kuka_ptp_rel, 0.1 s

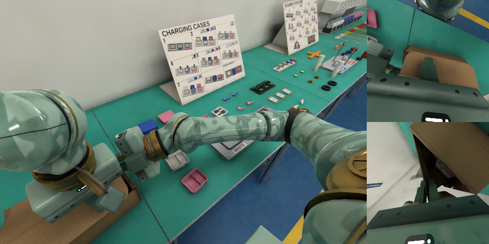R joints 55 51 -60 129 75 -31 -62, 460 -25 121, 32 90 -30, -52 -10 -85, 8. L joints 114 13 -94 115 130 -103 141, 388 -4 128, 0 1 -100, -12 99 1, 0. Torso joints 211. Base. Camera 189 -50 468, 57 -44 -69, -61 -79 0

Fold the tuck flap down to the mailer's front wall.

R: PTP_REL {A1 -0.90, A2 -0.03, A3 0.11, A4 -0.01, A5 -1.45, A6 0.97, A7 -1.15}
R: GRIP(0.0)
L: PTP_REL {A1 -0.55, A2 0.16, A3 -0.19, A4 -0.92, A5 -0.54, A6 -0.02, A7 -1.04}
L: GRIP(0.1)
